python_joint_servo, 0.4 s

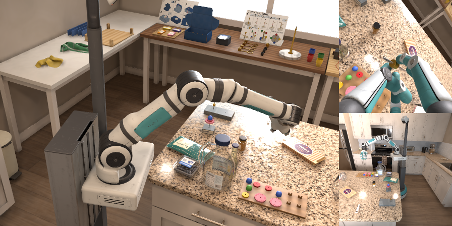R joints -18 41 72 56 62 9, 682 394 349, 0 76 -65, 96 -19 -22, 40, tips 0 28 99, 15 -5 149, 18 24 147, -14 20 147, -14 -6 149. Torso joints 845. Base. Camera 394 -1003 1204, -12 84 -52, 99 16 4
arm.servo_j([-0.314, 0.720, 1.256, 0.969, 1.076, 0.151])
arm.gripper.move(0.040)
arm.move_thumb(0.000, 0.028, 0.099)
arm.move_index(0.015, -0.005, 0.149)
arm.move_middle(0.018, 0.024, 0.147)
arm.move_ring(-0.014, 0.020, 0.147)
arm.move_little(-0.014, -0.006, 0.149)
torso.move(0.845)
base.move(0.000, 0.000, 0.000)

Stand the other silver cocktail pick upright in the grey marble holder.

arm.servo_j([-0.313, 0.724, 1.251, 0.969, 1.077, 0.152])
arm.gripper.move(0.039)
arm.move_index(0.012, -0.005, 0.148)
arm.move_little(-0.011, -0.005, 0.148)
base.move(-0.118, 0.021, -0.003)
